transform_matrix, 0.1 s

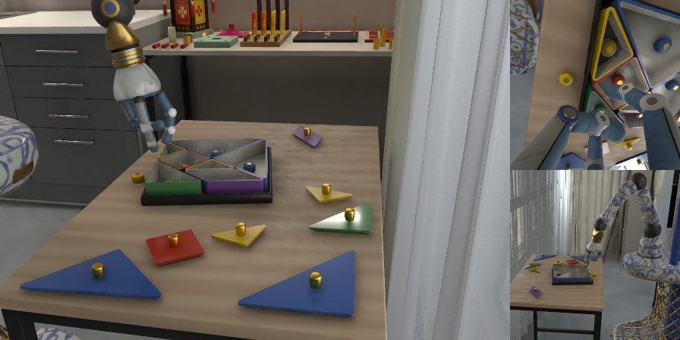R 441 147 81, 20 -3 -98, 97 -14 20, 34, tips 0 26 109, 22 12 147, -21 12 147. Base. Camera 830 -704 409, -20 90 -40, 98 20 -3
matrix: 0.142 0.970 0.198 0.441 0.990 -0.139 -0.027 0.147 0.001 0.200 -0.980 0.081; gripper: 0.034; thumb: 0.000 0.026 0.109; index: 0.022 0.012 0.147; middle: -0.021 0.012 0.147
base: 0.000 0.000 0.000

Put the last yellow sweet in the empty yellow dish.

matrix: 0.278 0.941 0.193 0.403 0.960 -0.273 -0.055 0.141 0.001 0.200 -0.980 0.065; gripper: 0.035; index: 0.022 0.013 0.147
